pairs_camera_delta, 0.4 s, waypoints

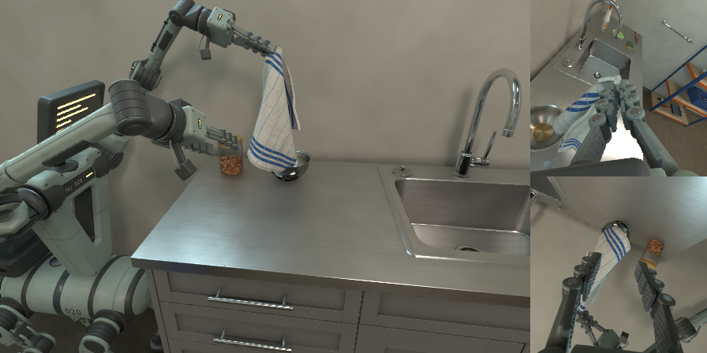R -95 -65 682, 39 13 91, -92 14 37, 51. L 10 -327 840, 91 41 -2, 8 -22 -97, 4. Camera 1406, -2 -90 -44

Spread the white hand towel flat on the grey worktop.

R: position x=+37 y=+8 z=-9 rotation rx=+15.7 ry=+4.6 rz=+9.5 grip=-6 | L: position x=-17 y=+17 z=-33 rotation rx=+5.3 ry=+15.0 rz=+5.7 grip=-4
